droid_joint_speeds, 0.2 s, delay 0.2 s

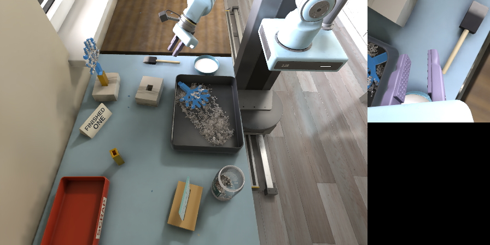R joints 94 36 25 115 23 -7 139, 238 -549 107, 32 -54 -78, -85 -53 1, 25. Torso joints 486. Base. Camera 865 -498 614, -51 0 -86, -2 100 1

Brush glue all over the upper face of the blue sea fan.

[-0.41, 0.15, -0.34, 0.09, 0.99, -1.05, 0.62, 0.65, 0.000, 0.000, 0.000, 0.00]
